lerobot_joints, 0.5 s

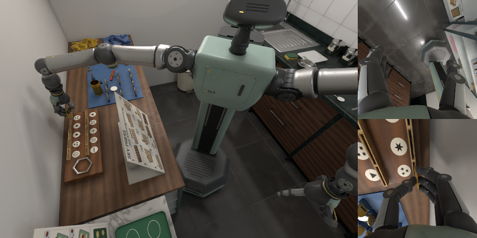R joints 36 85 -41 37 -76 2 94, 300 -850 887, 8 -11 -99, 59 -80 14, 0, tips 0 -9 145, 23 6 147, 0 6 147, -23 7 146. L joints -23 131 17 121 -59 25 -127, 435 372 1035, 0 0 -100, 0 -100 0, 126, tips 0 76 145, 23 -74 147, 0 -74 147, -23 -74 147. Torso joints 736. Base. Camera 730 -34 1706, -59 -16 -79, -32 95 4
{"right_j1.pos": 35.9, "right_j2.pos": 85.5, "right_j3.pos": -41.2, "right_j4.pos": 37.4, "right_j5.pos": -76.0, "right_j6.pos": 1.7, "right_j7.pos": 94.3, "right_grip.pos": 0, "right_thumb_x.pos": 0.0, "right_thumb_y.pos": -9.1, "right_thumb_z.pos": 144.7, "right_index_x.pos": 23.0, "right_index_y.pos": 6.4, "right_index_z.pos": 146.7, "right_middle_x.pos": 0.0, "right_middle_y.pos": 6.5, "right_middle_z.pos": 146.7, "right_ring_x.pos": -23.0, "right_ring_y.pos": 6.7, "right_ring_z.pos": 146.4, "left_j1.pos": -23.0, "left_j2.pos": 130.9, "left_j3.pos": 17.0, "left_j4.pos": 121.4, "left_j5.pos": -59.4, "left_j6.pos": 25.3, "left_j7.pos": -127.1, "left_grip.pos": 100, "left_thumb_x.pos": 0.0, "left_thumb_y.pos": 75.7, "left_thumb_z.pos": 144.9, "left_index_x.pos": 23.0, "left_index_y.pos": -74.1, "left_index_z.pos": 146.5, "left_middle_x.pos": 0.0, "left_middle_y.pos": -74.1, "left_middle_z.pos": 146.5, "left_ring_x.pos": -23.0, "left_ring_y.pos": -74.1, "left_ring_z.pos": 146.5, "t1.pos": 735.5, "forward.pos": 0.0, "left.pos": 0.0, "turn_left.pos": 0.0}

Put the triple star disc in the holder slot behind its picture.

{"right_j1.pos": 33.3, "right_j2.pos": 84.1, "right_j3.pos": -41.8, "right_j4.pos": 36.6, "right_j5.pos": -73.1, "right_j6.pos": 3.5, "right_j7.pos": 94.8, "right_grip.pos": 0, "right_thumb_x.pos": 0.0, "right_thumb_y.pos": 0.5, "right_thumb_z.pos": 140.6, "right_index_x.pos": 23.0, "right_index_y.pos": 1.0, "right_index_z.pos": 144.6, "right_middle_x.pos": 0.0, "right_middle_y.pos": 1.0, "right_middle_z.pos": 144.6, "right_ring_x.pos": -23.0, "right_ring_y.pos": 2.2, "right_ring_z.pos": 144.3, "left_j1.pos": -23.0, "left_j2.pos": 130.9, "left_j3.pos": 17.0, "left_j4.pos": 121.4, "left_j5.pos": -59.4, "left_j6.pos": 25.2, "left_j7.pos": -127.1, "left_grip.pos": 100, "left_thumb_x.pos": 0.0, "left_thumb_y.pos": 75.7, "left_thumb_z.pos": 144.9, "left_index_x.pos": 23.0, "left_index_y.pos": -74.1, "left_index_z.pos": 146.5, "left_middle_x.pos": 0.0, "left_middle_y.pos": -74.1, "left_middle_z.pos": 146.5, "left_ring_x.pos": -23.0, "left_ring_y.pos": -74.1, "left_ring_z.pos": 146.5, "t1.pos": 735.6, "forward.pos": -0.1, "left.pos": -0.1, "turn_left.pos": 0.0}
